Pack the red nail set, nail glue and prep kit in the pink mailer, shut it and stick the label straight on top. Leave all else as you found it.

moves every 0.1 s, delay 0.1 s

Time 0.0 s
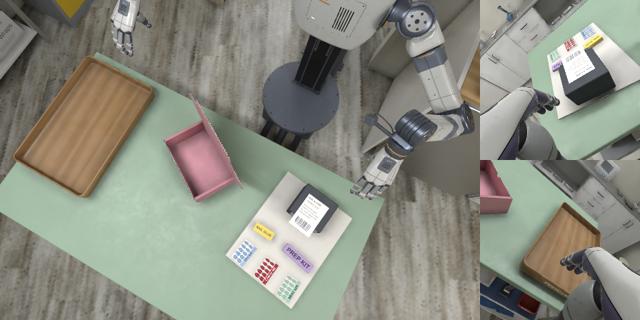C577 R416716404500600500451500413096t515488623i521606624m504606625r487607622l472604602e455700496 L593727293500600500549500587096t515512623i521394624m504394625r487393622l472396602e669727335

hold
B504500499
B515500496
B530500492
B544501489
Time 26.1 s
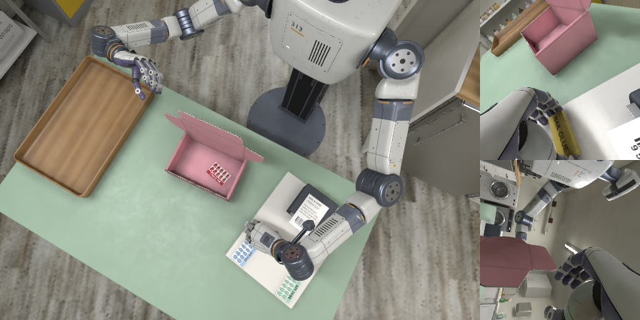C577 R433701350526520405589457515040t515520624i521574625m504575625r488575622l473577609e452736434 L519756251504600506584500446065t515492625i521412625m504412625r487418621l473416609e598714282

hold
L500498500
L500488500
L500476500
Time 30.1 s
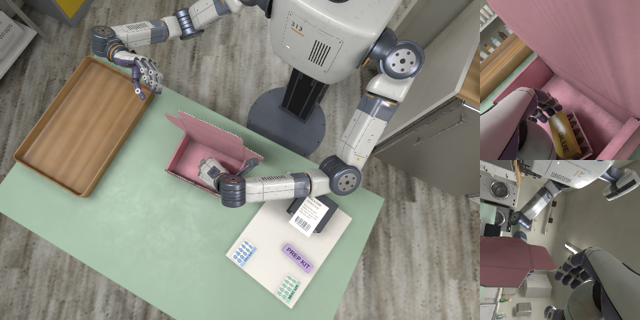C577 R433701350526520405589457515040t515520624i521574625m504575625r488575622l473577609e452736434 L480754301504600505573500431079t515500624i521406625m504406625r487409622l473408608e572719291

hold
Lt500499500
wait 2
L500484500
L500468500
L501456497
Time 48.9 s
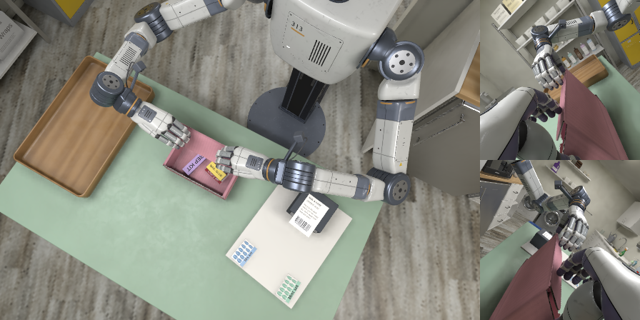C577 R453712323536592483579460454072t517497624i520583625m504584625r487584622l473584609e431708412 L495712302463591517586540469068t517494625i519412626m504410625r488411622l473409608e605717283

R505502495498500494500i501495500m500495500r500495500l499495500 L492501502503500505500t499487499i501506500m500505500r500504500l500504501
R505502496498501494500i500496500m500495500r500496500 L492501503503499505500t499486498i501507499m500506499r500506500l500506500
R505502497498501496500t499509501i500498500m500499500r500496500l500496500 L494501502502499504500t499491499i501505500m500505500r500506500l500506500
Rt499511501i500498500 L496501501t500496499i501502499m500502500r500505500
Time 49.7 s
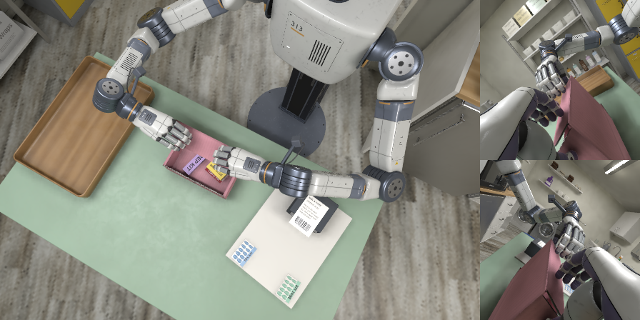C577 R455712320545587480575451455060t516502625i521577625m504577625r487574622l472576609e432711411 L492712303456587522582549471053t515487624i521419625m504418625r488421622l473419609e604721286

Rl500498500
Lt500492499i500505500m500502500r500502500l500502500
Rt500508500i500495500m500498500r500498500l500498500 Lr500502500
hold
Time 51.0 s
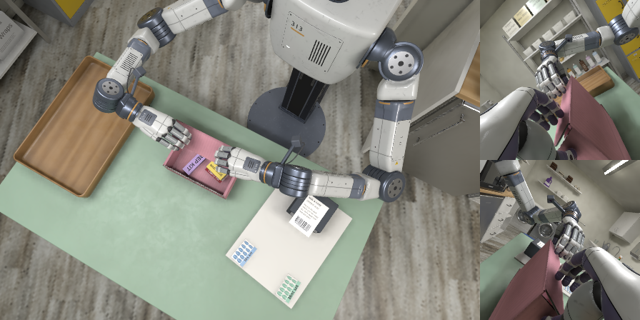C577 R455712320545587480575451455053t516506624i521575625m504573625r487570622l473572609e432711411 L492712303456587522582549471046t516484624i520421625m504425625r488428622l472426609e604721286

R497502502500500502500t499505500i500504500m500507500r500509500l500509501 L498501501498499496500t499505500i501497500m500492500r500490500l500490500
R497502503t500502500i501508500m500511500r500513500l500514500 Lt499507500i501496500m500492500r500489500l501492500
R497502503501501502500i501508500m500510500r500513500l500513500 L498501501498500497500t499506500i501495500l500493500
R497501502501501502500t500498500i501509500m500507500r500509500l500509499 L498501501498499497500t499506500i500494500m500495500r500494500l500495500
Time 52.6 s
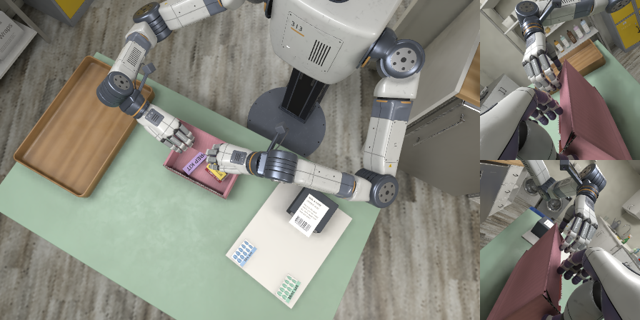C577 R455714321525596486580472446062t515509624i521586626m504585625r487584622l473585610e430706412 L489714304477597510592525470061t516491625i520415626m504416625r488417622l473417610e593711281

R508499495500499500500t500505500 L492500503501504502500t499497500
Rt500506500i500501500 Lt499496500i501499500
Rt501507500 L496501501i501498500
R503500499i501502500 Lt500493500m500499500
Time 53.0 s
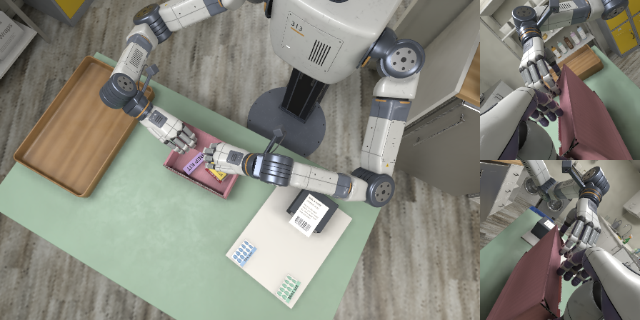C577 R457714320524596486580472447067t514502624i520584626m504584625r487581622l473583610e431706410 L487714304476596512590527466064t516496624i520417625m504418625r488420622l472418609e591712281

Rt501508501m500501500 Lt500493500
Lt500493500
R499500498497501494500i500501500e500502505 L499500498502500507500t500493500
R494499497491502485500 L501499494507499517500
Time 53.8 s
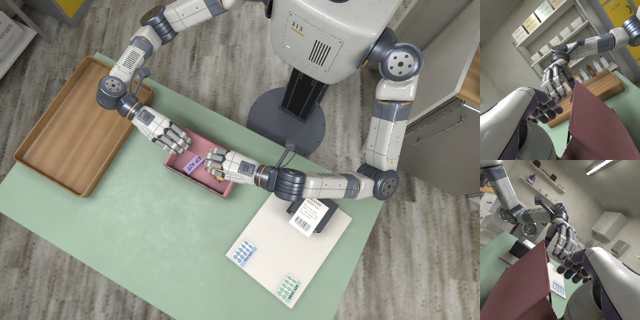C577 R453713317551580467563440451073t514500624i521588626m504588625r487588622l473588609e433713415 L486713300444579525575561475072t515499624i521412625m504413625r488413622l473413609e601724288

R484520483488499476500t502509501 L495520476513500523500t501492501
R488523483493497485500t502510501 L493524479508502514500t501490501
R493525484496497494500t503512501 L492526484503502507500t501489501
R497525486499498500500 L491526489499501501500t501488501
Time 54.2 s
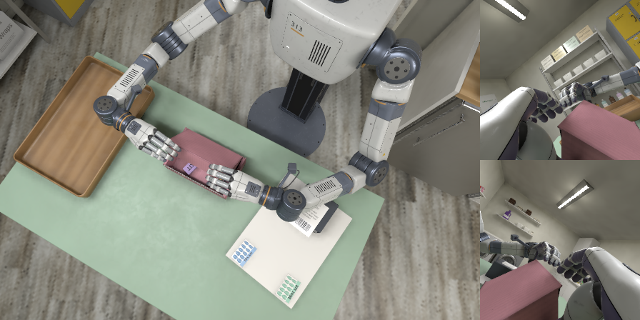C577 R447719312571558459544419462073t514500624i521588626m504588625r487589622l473589609e440723408 L485719292427558536557581485073t515500624i521412625m504412625r488411622l473411609e602738301

R501524489501500505500t502513501 L491525494497500496500t501488501
R503521490504500509500t502514500 L490522497494500492500t501488500
R506518492506500513500t502515500e495493500 L490519500492499488500t501488500
R507516492507501515500t502515500 L490516502492499486500t501488500
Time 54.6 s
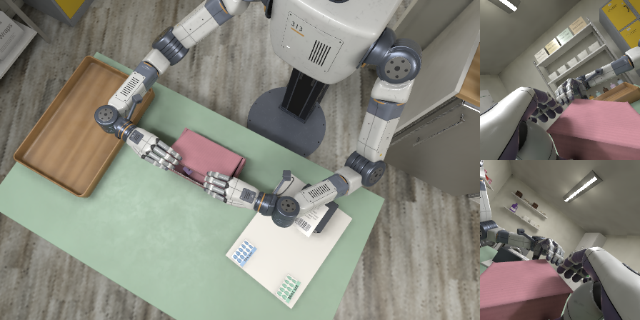C577 R446728308566564462550424460072t515501624i521588626m504588625r487589622l473589609e441723402 L483728289431564533562576481071t515498624i521412625m504412625r488411622l473411609e599738300

R508513493507500516500t502515501 L490514503492500485500t501488501
R509511493508500516500 L490512504491501483500
R508507495507499513500t500516501 L492508503493500486500t500487501m501502501
R506504497504499507500t499518500m501497501 L495504503496500492500t499486500m501504501
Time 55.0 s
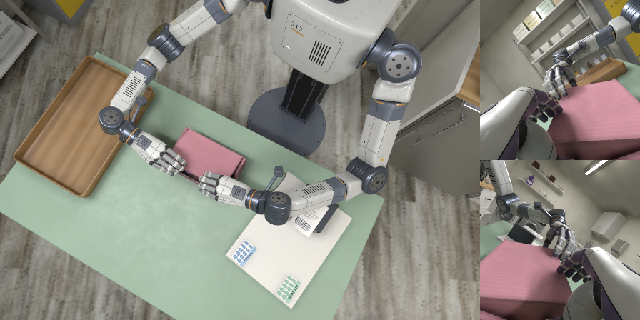C577 R447734306548583470566444451074t518501624i521588626m503591625r487589622l473589609e438719402 L480734289449583523578556472073t517498624i521412625m503409624r488411622l473411609e597731293

Rt498519500m502496501 Lt498485500m502504502
R504502499t497519500 Lt498484500
Rt497520500m503495501 Lm502505502
R504502499501499501500t496517500i500503500m503498501r500503500l499504499 L498503502t498486500i500497500m502502501r500497500l500498500
R501502500502499503500t496517500 L500503501498502497500
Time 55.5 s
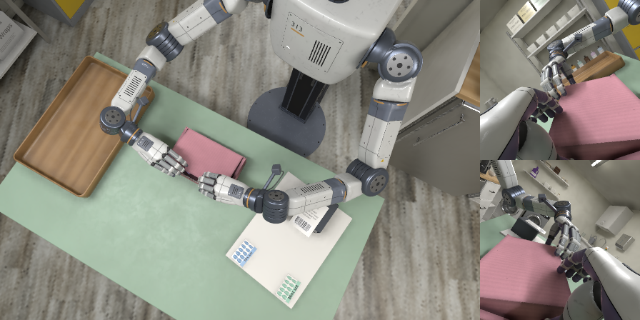C577 R447734306545585472568447449073t518502624i521588626m502591625r487589622l473589609e437718402 L480734289451585522580553472072t516498624i521412625m503409625r488411622l473411609e596729292

R499501502502499505500t495514500i500505500m504500501r500505500l499505498 L502503499497502494500t498489501i500495500m503499501r500495500l499495498
R497501503503499506500 L504502497497502493500t498491501l499495498e499488491
R495500503503499506500t496508501i500504500m503501501r500504500l500504499 L505501495497502493500t498496501i500496500m502498501r500496499l499494498e499487491
R494502503503500505500t498503501m501501500 L505502495497502494500t498499500l500497499e499490493
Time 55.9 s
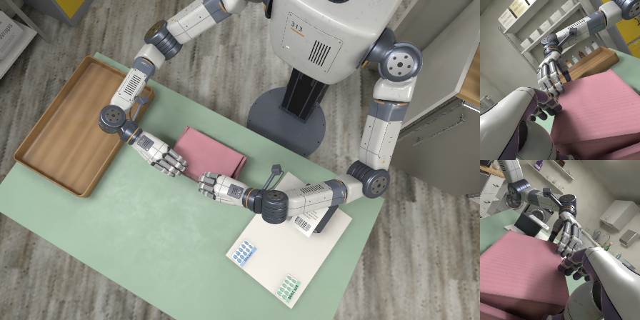C577 R446735307541588475571452448070t514509625i521593626m505594626r487594622l472594607e437716403 L481735288456588520582548469071t515492625i521407626m505406626r488407622l472407608e596726290

R494505502502500505500t499499501 L503506495497502496500t498503500m500501500e498495496
R495512499t500495500 L501513495t500509499r500499500
R496518497t502489499 L499518495t501510499m499503499
R498520496501500500500t503489499m499499500 L498520496500500499500t502508499
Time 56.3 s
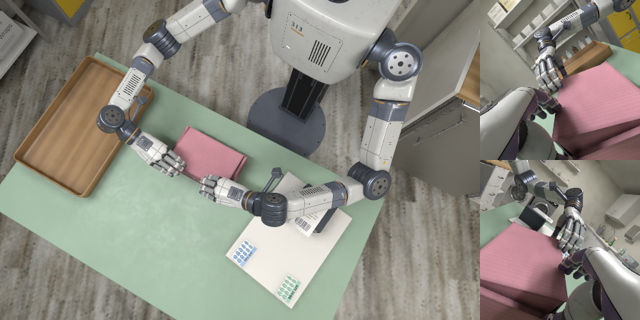C577 R444737307535591477573458447071t513509626i521595626m506595626r487596622l473595607e436715403 L482738286462591518584542466078t513496625i521405626m506402626r488404621l472404606e596724288

R499520497t503489499m498500500 L498518497
R499516497t501495499m498500499 L499515498m499501500
R499514499 L500514499m499499500
R500509499t500501500 L499509499i500501500
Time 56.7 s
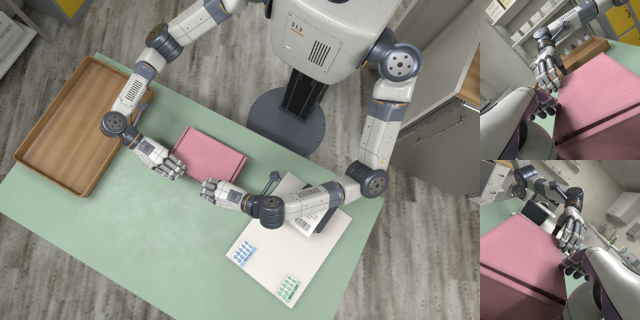C577 R443745306535591478573458446083t515497624i521596626m504595625r487596622l473595607e437717401 L482745285462591518584542466082t515502624i521404625m504406625r488404621l472404606e595726290

L499504499
hold
hold
R499490504m500500501 L504488501i500502500
R499478509e492491512 L509473504t500499500r500501500
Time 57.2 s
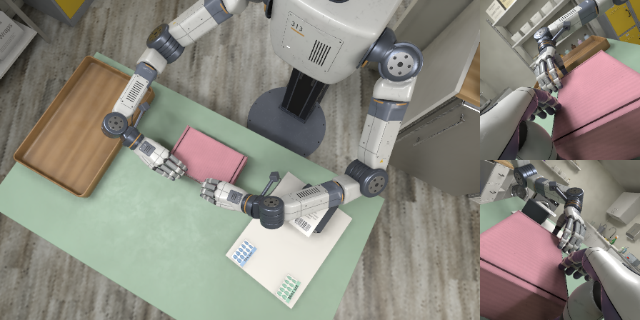C577 R443746306536591478573458446082t515498625i521596626m504595625r487596622l473595607e438718401 L482746285462591518584542466083t515502624i521404625m504404625r488404621l472404606e595727290

R498466514500501500500 L514458505501501501500m500501500
R498462516 L519454506502501503500t500497500i500503500m500504500r500504500l500503501
R496459518 L526454503503501506500t500494501i500504501m500502500
R494459519500500500500 L533458497503501508500t500496500i500505500m500504500r500505500l500503501
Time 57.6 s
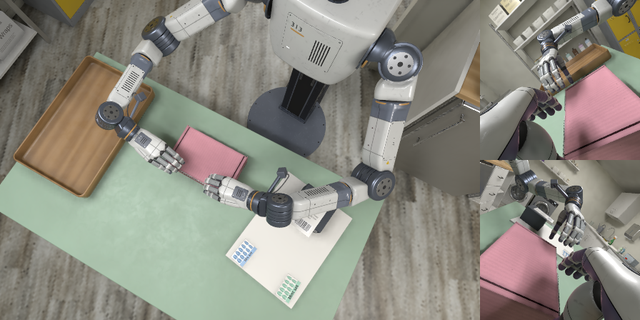C577 R442735311535591478573458446082t515498625i521595626m504595626r487596622l473595607e435714406 L487732287461590519583544466080t515500624i521406625m504406625r488405621l473405607e600723287

R493464518 L542472487504502509500t500496500i500502500m500501500l500502501
R495472514 L548487477505502510500t500492500i500504500m500502500r500505500l500504502
R498484508 L550499471505501510500t500497500i500503500m500505500e540505511
L550503468505501509500t500497500i500505500r500505500l500505501
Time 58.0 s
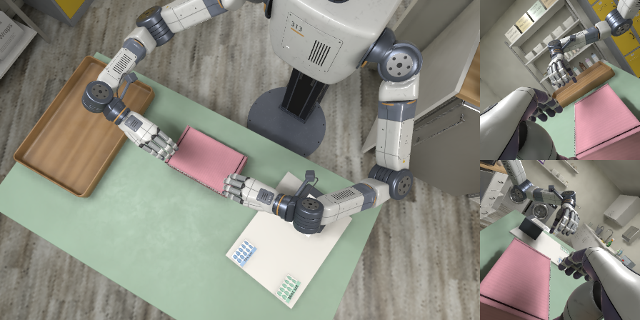C577 R440720318535591477573458446082t515498625i521595626m504595626r487596622l473595607e431709411 L502719283451584524577555467070t515494625i521411625m504408625r488410621l473408608e613723288

L549504468504501508500t500499500m500505500
L550505468504501509500t500497500i500504500m500505500r500505500l500504500
L550505468504502509500i500504500m500505500l500503500
L551505468504502509500t500497500i500505500m500505500r500505500l500504500
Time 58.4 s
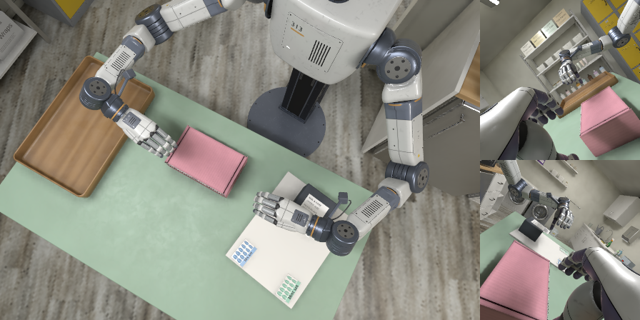C577 R440719319535591477573458446082t515498625i521595626m504595626r487596622l473595607e431709412 L520720272442576528570565469062t515491625i521415625m504414625r488415621l473413609e626725293

L550504468504501508500t500497500m500505500l500503500e515498505
L549505468504501508500t500497500i500505500m500505500r500505500l500504500e512496502
L550505468504501508500t500497500m500504500l500503500e508494499
L549506469504501509500t500496500i500505500m500505500r500505500l500504500e502495497
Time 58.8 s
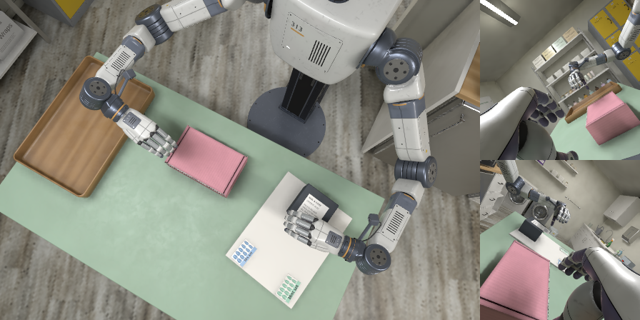C577 R440719319535591477573458446082t515498625i521595626m504595626r487596622l473595607e431709412 L542721258432566534559576472051t515487625i521421626m504421625r488421621l473419609e633725295

L546512470504501509500t500496500i500504500m500504500l500504500e496496495
L540520474505502510500t500495500i500505500m500505500r500505500l499504500e489498493
L527531482505502510500t500495500i500504500m500504500l499504500
L514539490504501509500t500495500i500504500m500504500r500504500l500504500
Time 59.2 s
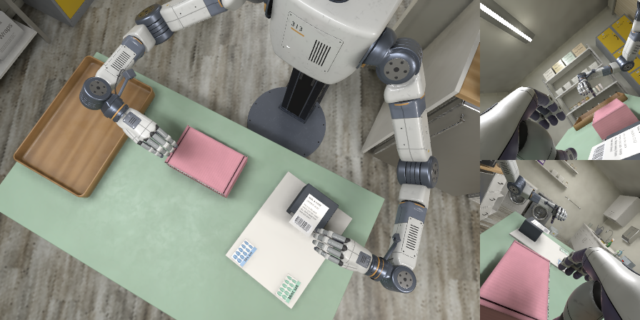C577 R440719319535591477573458446082t515498625i521595626m504595626r487596622l473595607e431709412 L560725246425554538548584476041t515483625i521427626m504426625r488426621l473423609e632723294

L502541497503501507500t500495500m500503500l500504500
L496536501503501505500t500496499i500503500m500501500l500502500
L495522502t500489498i500506499m500503499
Lt499499500i501500500m500501500
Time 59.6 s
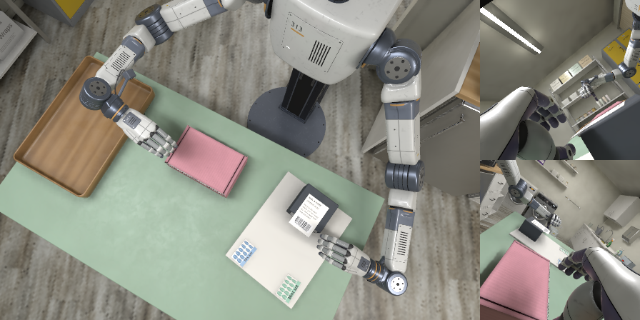C577 R440719319535591478573458446082t515498625i521595626m504595626r487596622l473595607e431709412 L563739244420543542538590480032t516477625i521431626m504430625r488430621l472428609e623726292

R500500500 Li500498500
Lt500504501
Lm500499500
Rt505502501i500503499m500501500
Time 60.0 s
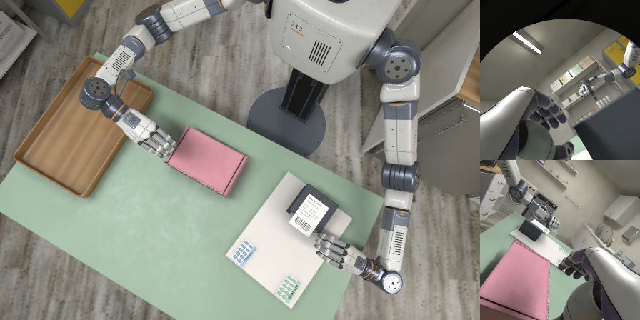C577 R440719319535591478573458446082t515498625i521595626m504595626r487596622l473595607e431709412 L563741244420542542538591480029t515475624i521431625m504431625r488430621l472428609e622726292

Rt532521500i501513496m500510500r500504499
Rt554548487i503533485m500527497r499515496l497507497
Rt551573468i505541476m500547484r497531490l493514492
Rt518581453i504529480m501541482r496537483l490520486
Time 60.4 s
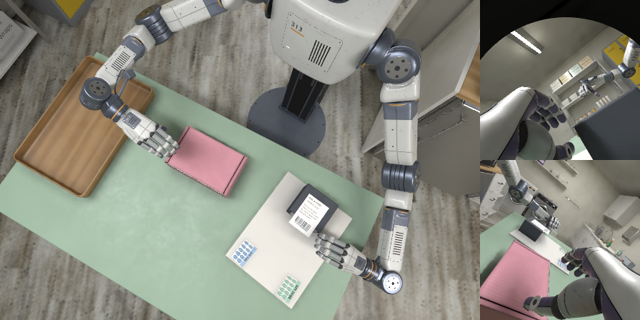C577 R440719319535591478573458446074t559528621i523618617m504614625r487605620l471599605e431709412 L563741244420543542538590480030t515475625i521431625m504430625r488430621l472428609e622726292

Rt487563460i503515488m501526484r497529484l491519484
Rt484533478i501507493m500510491l494516485
Rt486514491i501504495m500507493r499509491l496510490
Rt493504498i500503497
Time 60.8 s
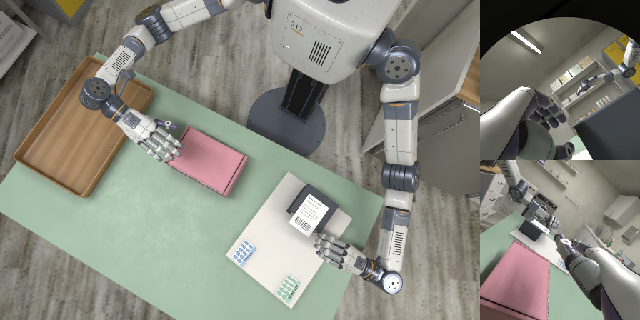C577 R440719319535591478573458446030t561601576i527642599m504649606r483640603l462619590e431709412 L563741244420543542538590480030t515475625i521431625m504430625r488430621l472428609e622726292

Rt495503499l499502497 L496500503t500499500i500501500m500501500r500501500l500501500
L488501507
Ri500501498 L482501510t500496499r500503500l500503500
Ri500500499 L481501510t500492498i500504499m500502499
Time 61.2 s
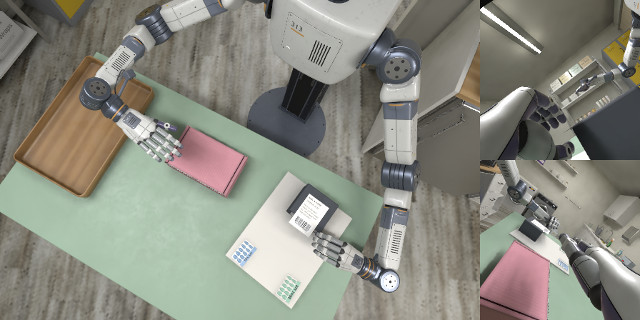C577 R440719319535591478573458446030t556604574i527644597m504653602r483645597l460623585e431709412 L560741246420543542538590480029t515475625i521431625m504431625r488431621l472429609e622727293

Rt501500500i500499500 L482500509t500498500i500501500m500501500r500504500l500504500
L484500509t500496499i500503499
L488499506t501492498i500504499m500502500
L494500503t500501500i500499500m500500501e502500501
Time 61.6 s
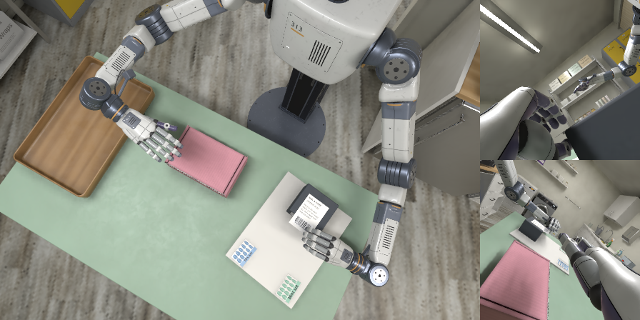C577 R440719319535591478573458446030t557604574i527643597m504653602r483645597l460623585e431709412 L553741250420543542538590480022t515470624i521434625m504432625r488435621l472433609e621731296

Rt498500500 Lt500498500i500501500m500501500
Lt499505502i500497501
Rt499500500 Lt500498500i500501500m500502499r500503500l500503500
Rt498501500 Lt500499501i500502501m500505500r500504500l500506500
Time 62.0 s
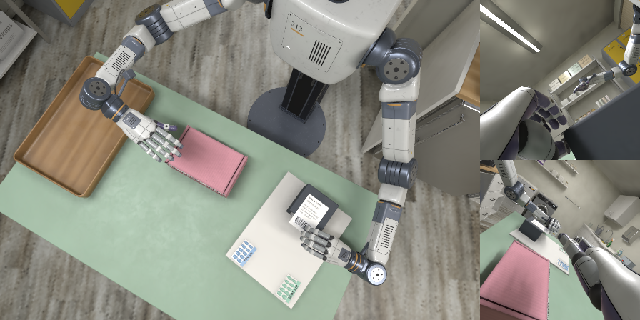C577 R440719319535591478573458446030t558603574i527643597m504653602r483645597l460623585e431709412 L552741250420543542538590480020t515469624i521434625m504433625r488435621l472433609e622731296

Rt500501500 Lt500497500i500503500r500504500
Rt498501500 Li500504500m500504500r500504500l500506500
Rt501500500 Lt500497500i500505500m500505500r500504500l500506500
Rt499500500 Lm500505500r500504500l500506500
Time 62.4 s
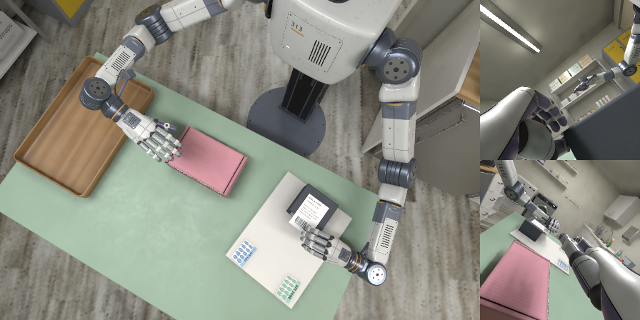C577 R440719319535591478573458446029t556604574i527643597m504653602r483645597l460623585e431709412 L552741250420543542538590480013t515466624i521438625m504438625r488440621l472440610e622731296

Lt500497500i500504500m500505500r500504500l500506500
Lt499497500i500505500m500505500r500504500
Lt499497500i500505500m500505500r500505500
Lt500497500i500505500m500505500r500505500
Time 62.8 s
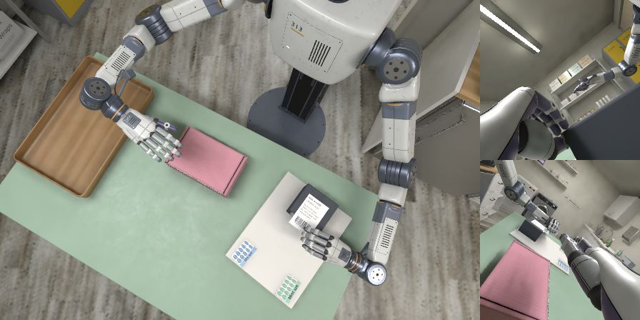C577 R440719319535591478573458446029t555604574i527643597m504653602r483645597l460623585e431709412 L552741250420543542538590480004t515463624i521443626m504444625r488445621l472447610e622731296

Lt500496501i500504500m500499500
Lt500499500i500502499m500501499r500503500l500501500
Lt501495498i500504498m500503498r500503500l500503500
Lt502490496i500507497m500506498
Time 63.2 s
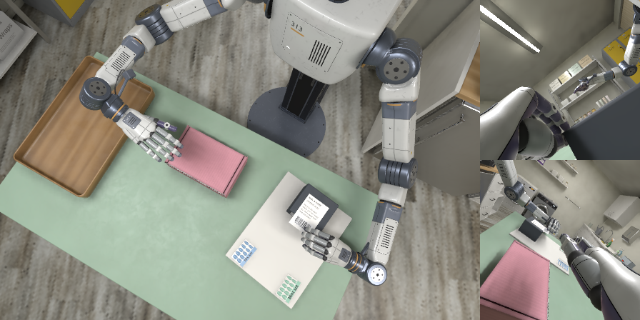C577 R440719319535591478573458446029t555604574i527643597m504653602r483645597l460623585e431709412 L552741250420543542538591480002t514461625i521445626m504445626r488450622l472447610e622731296

Lt502487495i499509497
Lt502489496
Lm501506498
L500499500500500500500
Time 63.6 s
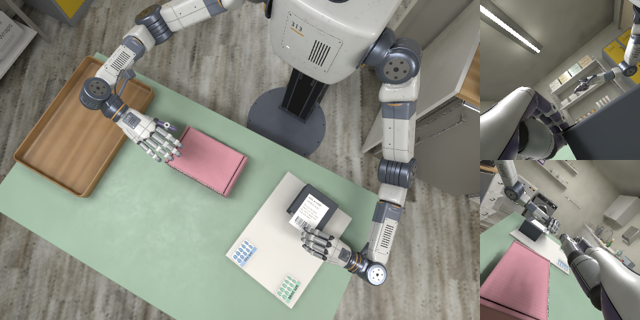C577 R440719319535591478573458446029t555604574i527643597m504653602r483645597l460623585e431709412 L552741250420542542538591480000t515458623i521446626m504446626r488452622l472450610e622731296

L500490500
L500480500i500508497
L501469500
L501464500
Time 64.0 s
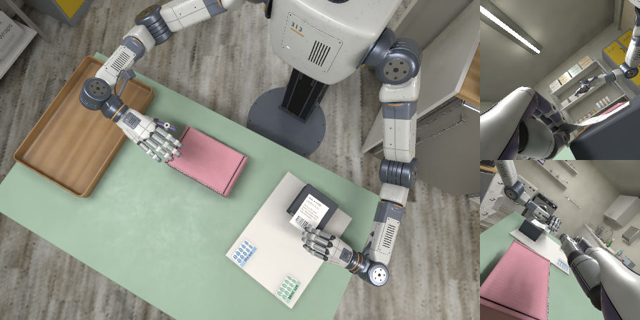C577 R440719319535591478573458446029t555604574i527643597m504653602r483645597l460623585e431709412 L552736250420543542538591480000t515458623i521447625m504447626r488452622l472450610e623731297

L499459501t500494498i499505498m500504498r500501500l500501500
L495458504500498500500t500493498e513494500
L483464514500489500500e524504515
L472476525500479500500e532516532
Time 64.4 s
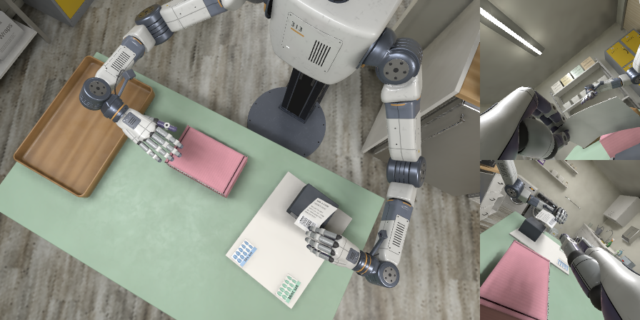C577 R440719319535591478573458446029t555604574i527643597m504653602r483645597l460623585e431709412 L550720251419543540538590481000t515459624i520447625m504447626r488453622l472451610e627728296

L462489535501472500500t501491497i500506498e532525545
L460496537500470500500t501490496i500507497m500505497e525524546
L465501531500475500500t501489496i500508497e517518537
L473501523500480500500
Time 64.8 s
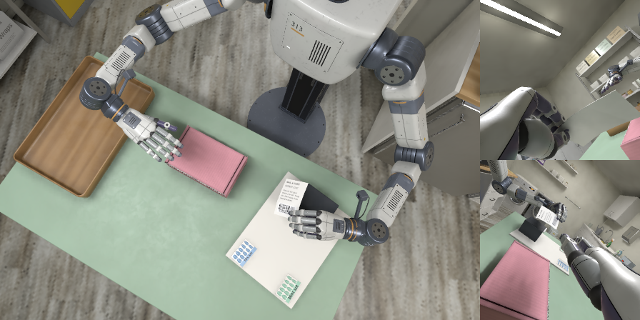C577 R440719319535591477573458446029t555604574i527643597m504653602r483645597l460623585e431709412 L535715263411544509544590496000t515458624i521447625m504447625r488453622l472451610e639736311

L476502519501483500500
L477501519500484500500
L477501520500484500500
L476500520500485500500
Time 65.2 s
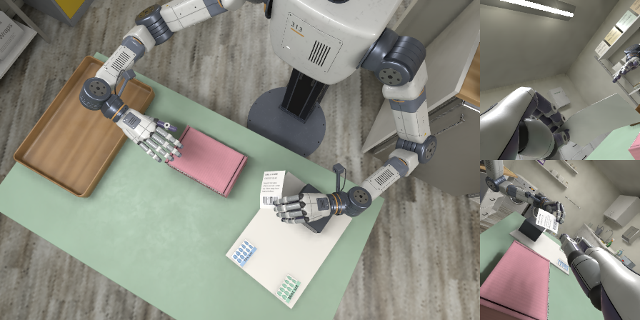C577 R440719319535591478573458446029t555604574i527643597m504653602r483645597l460623585e431709412 L525716270411545488544589507000t515458624i521447625m504447625r488453622l472451610e643738318

L477498519500486501500e518459464
L480498517499487501500e512449452
L483501514500486500500e499460458
L481503515500485499500e482485472
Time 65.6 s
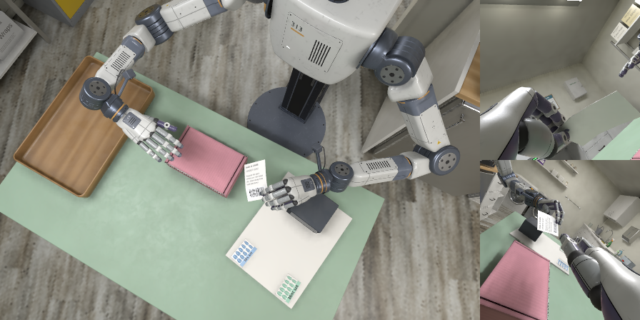C577 R440719319535591478573459446029t555604574i527643597m504653602r483645597l460623585e431709412 L517715277415544471541590515000t515458624i521447625m504447625r488453622l472451610e649725307

L478503517500485499500
L477502519500485499500
L471501523501481499500
L463502528501476499500t500491497e423546508
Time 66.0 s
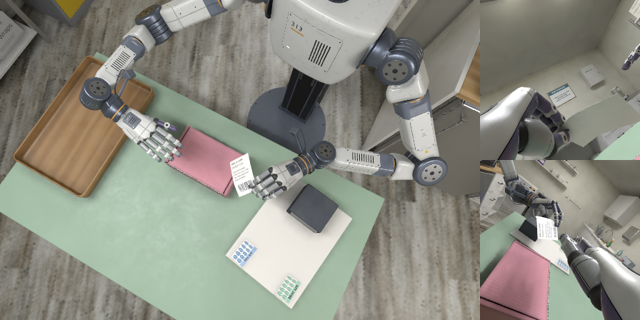C577 R440719319535591478573459446029t555604574i527643597m504653602r483645597l460623585e431709412 L508716283423545454538589523000t515458624i521447625m504447625r488453622l472451610e639725299

L455502533501472499500t500493498i499506498m501505498e401543512
L453501535500471498500t500491497i499507498e391534521
L454502535500471498500t501489496i499508497e393526535
L459508533500472499500e407519547
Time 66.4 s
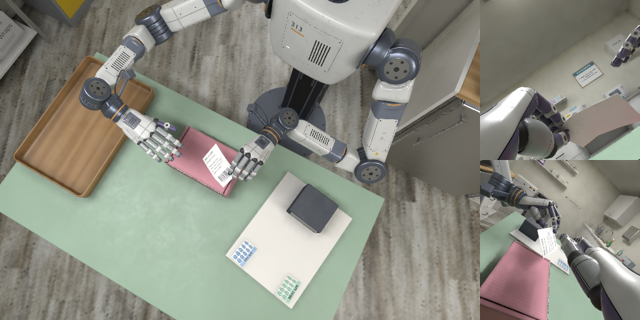C577 R440719319535591478573459446029t555604574i527643597m504653602r483645597l460623585e431709412 L494717293443546432530589535000t515459624i521447625m504448626r488453622l472451610e604741304

R501503504501502501500 L468514528500477500500
R501512512503505504500 L482522519500487500500
R501521522505508506500 L493527510
R501528529506511508500e499497547 L499529505t500491496i500507497
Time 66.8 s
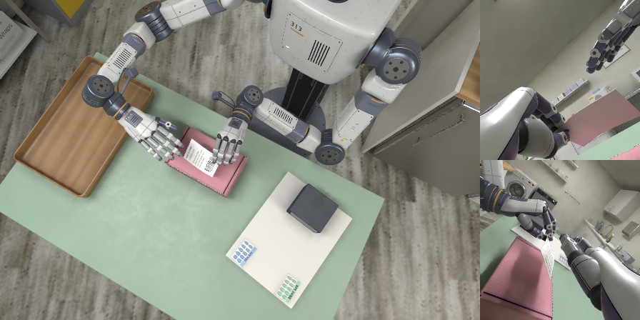C577 R440722322531593479572463441029t555604574i527643597m504653602r483645597l460623585e431709415 L481724305467547418518589543000t515458624i521448625m504448626r488453622l472451610e576747320

R501532532507513509500e500492551 L501527505t500493498i500505498
R501534534508514509500 L502523506
R501532532507513509500 L503520506m500504498
R501527528506511508500 L504518505
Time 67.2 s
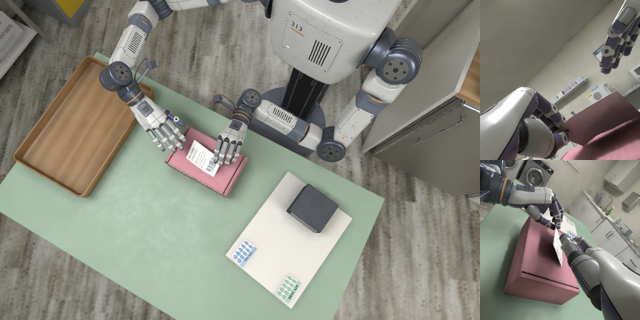C577 R440735335516597484563478426029t555604574i527643597m504653602r483645597l460623585e431706434 L482734307466547418518589543000t515459624i521448625m504448626r488453622l472451610e578749324

R501520520505507506500 L503515505
R500511510503504503500 L502509503
hold
hold
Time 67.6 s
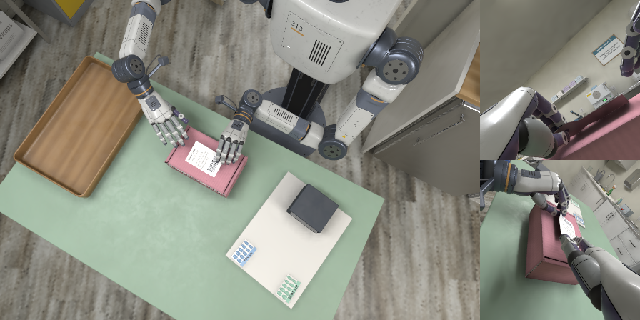C577 R440742342508599489558486419029t555604574i527643597m504653602r483645597l460623585e432702445 L483739309466547418518589543000t515459624i521447625m504448626r488453622l472451610e580750326

R500500500
Lt500494497i499505498
R507505497 L500499500t500497499i500502499m500501499
R515511493500499500500 Lt500501500i500499500m500499500r500499500l500499500
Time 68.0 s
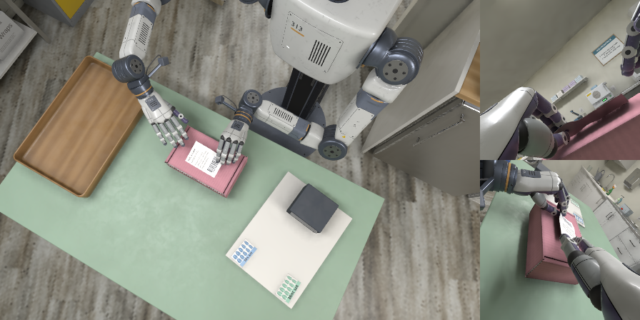C577 R440742342508599489558486419029t555604574i527643597m504653602r483645597l460623585e432702445 L483739308466547418518588543000t515459624i521447625m504448626r488453622l472451610e580750326

R519516491 L499498499t500503500i500497500m500497500r500497500l500497500
R517516491 L499498499500499500500t500501500i500499500m500499500r500499500l500499500
R511516494500499500500 L500497500t500503500i500497500m500497500r500497500l500497500
R507515497 L500498500t500508500i500493500m500492500r500489500l500492500e497499497
